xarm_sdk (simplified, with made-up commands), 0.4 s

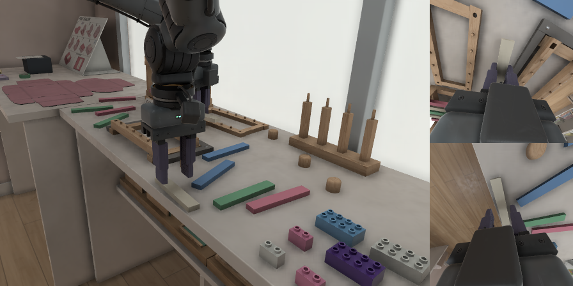R 139 -257 46, 0 0 -100, 100 -8 0, 38. L 357 -23 61, 0 0 -100, -98 -21 0, 21. Base. Camera -133 -715 308, 58 73 -36, 79 -61 2
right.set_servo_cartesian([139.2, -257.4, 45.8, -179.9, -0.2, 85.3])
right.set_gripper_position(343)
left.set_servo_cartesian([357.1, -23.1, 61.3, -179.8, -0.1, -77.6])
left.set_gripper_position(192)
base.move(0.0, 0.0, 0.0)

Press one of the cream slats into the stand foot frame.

right.set_servo_cartesian([139.1, -257.4, 45.9, -179.9, -0.2, 85.3])
left.set_servo_cartesian([332.1, -25.4, 64.2, -179.9, -0.1, -61.5])
left.set_gripper_position(0)
base.move(0.0, 0.1, 0.0)
